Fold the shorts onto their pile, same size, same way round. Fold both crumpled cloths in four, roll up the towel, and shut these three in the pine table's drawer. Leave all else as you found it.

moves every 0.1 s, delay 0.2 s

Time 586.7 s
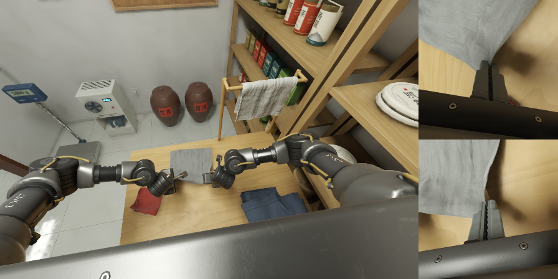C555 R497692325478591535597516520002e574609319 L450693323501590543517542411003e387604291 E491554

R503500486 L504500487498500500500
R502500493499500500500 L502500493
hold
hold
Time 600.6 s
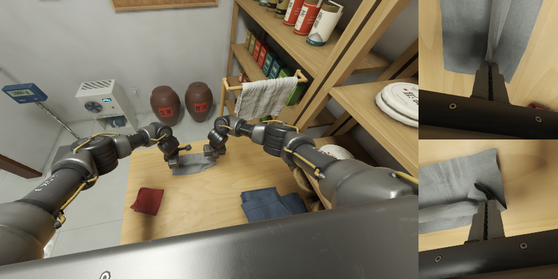C555 R499698356489599501598511517002e552604324 L450699347500600502515502401003e415599306 E491554

R499504502
hold
hold
hold
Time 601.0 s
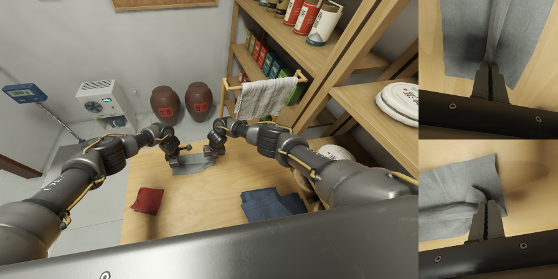C555 R499701358490599501598510517002e549604324 L450701348501600501515500401003e418600307 E491554

R500498499 L500499500
R500494499 L500497500
R500489499 L500495499499500500500
R501484498501500500500 L500492498
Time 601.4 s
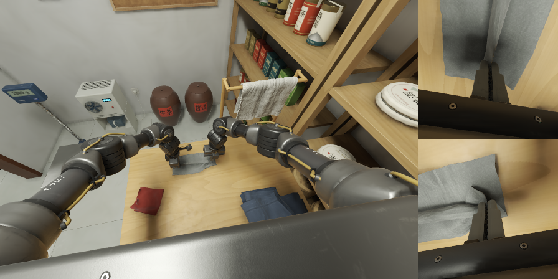C555 R499700358490599501598510517002e550604324 L450701348501600501515501401003e418600307 E491554

R500479496502500501500 L500490497
R500477493 L500489496
R500477491502501501500 L501490494
R500478490 L501491494500500501500
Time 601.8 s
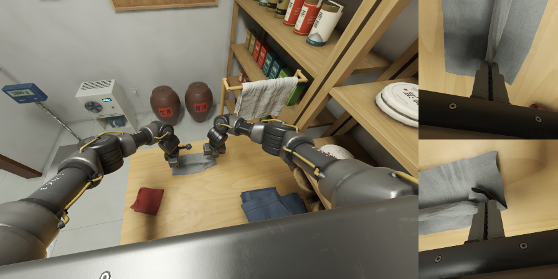C555 R499695357489599503598510517002e554603325 L450698347500600500515500401003e416599307 E491554

R500480486501500500500 L500492493
R500481483501500500500 L501492493
R501483480501500500500 L501492492
R501485478501500500500e512498501 L501493492
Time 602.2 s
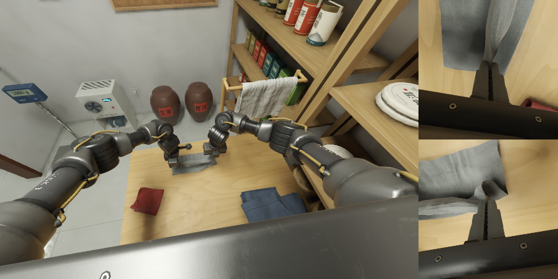C555 R499686352488599505598511517002e560602326 L451695345500600500515500401003e413598307 E491554

R501491477501500500500e510496503 L501495493e493496501
R501496476e508498501 L501497493
R501504475 L500498494
R501510473 L500499493
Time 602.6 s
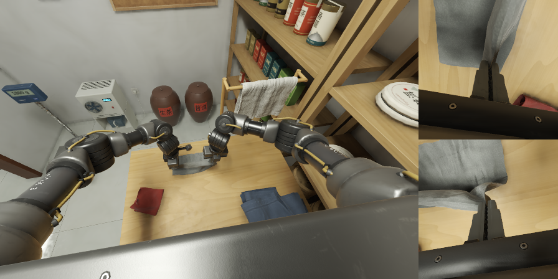C555 R499681344488599507598511517002e565602326 L451692342500600500515500401003e410597307 E491554

R501515473 L500499494
R501516475 L501499494
R501516481 L500499496
R501514489
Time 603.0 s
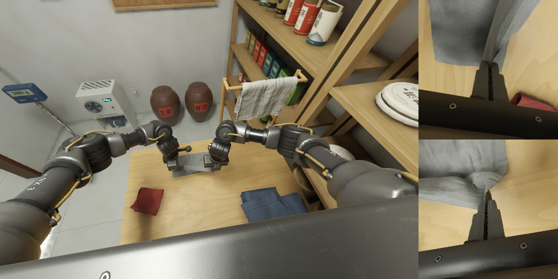C555 R500685334488599506598511517002e567605323 L451692340500600500515500401003e408596306 E491554

R500511503498500500500 L500501502
R500508515496500499500 L500503505
R500507524495500499500 L500505507
R500507526496500499500 L499506508
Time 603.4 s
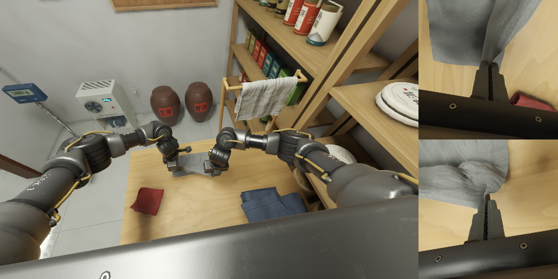C554 R500691333489599504598511517002e567608321 L451692340500600500515500401003e408597306 E491554

R500509525497500499500 L499507509
R500510523497500500500 L499508509
R500512521 L499510509
R501513520498500500500 L499512509
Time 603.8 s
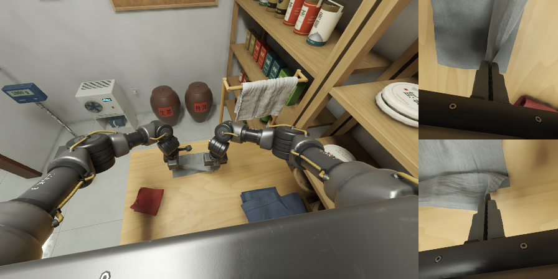C555 R500693341490599500598510517002e563606323 L451694343500600500515500401003e410597307 E491554

R501513516 L499512508
R501513513499500499500 L499512506
R500511509 L499510504
R500507506 L499507502
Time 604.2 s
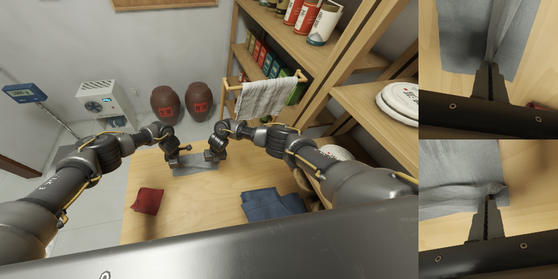C555 R500699348490599497598511516002e556605323 L450699346500600500515500401003e416598307 E491554

R500503503500500500500 L500503501
hold
hold
hold
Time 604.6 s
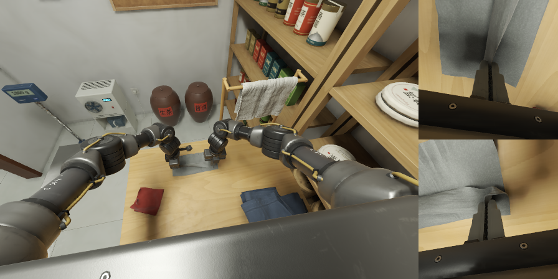C555 R500701350490599496598510516002e554605323 L450701347500600500515500401003e418599307 E491554

R501501500500500500510 L500500500500500500505
R500500499500500500506
R500500499500500500516 L500500500500500500517
L500499500
R500498500500499500517 L500497500500500499504
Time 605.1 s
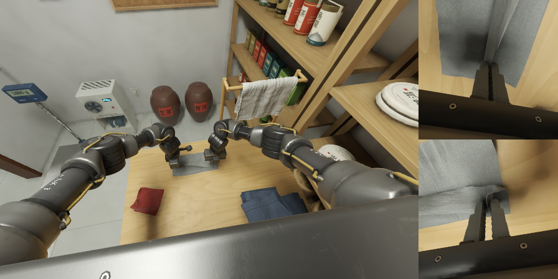C555 R500701350490599496598510516008e554606323 L450701347500600500515500401012e418599307 E491554

R500493500502494500500 L500492500
R500487500504489499500 L500487500
R499481499505484499500 L500481499
R498478497506482499500 L500478498
